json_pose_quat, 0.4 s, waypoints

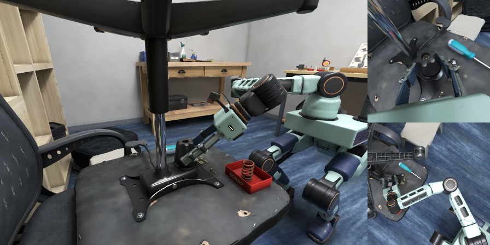R 701 -25 622, 60 -42 -68, -57 -82 2, 66. Base. Camera 942 390 886, -45 -83 -33, -88 47 0
{"arm": {"position": [0.701, -0.025, 0.622], "rotation": [0.125, 0.877, -0.269, 0.378], "gripper": 0.066}, "base": [0.000, 0.000, 0.000]}

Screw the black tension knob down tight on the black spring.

{"arm": {"position": [0.704, -0.029, 0.624], "rotation": [0.130, 0.870, -0.284, 0.381], "gripper": 0.078}}
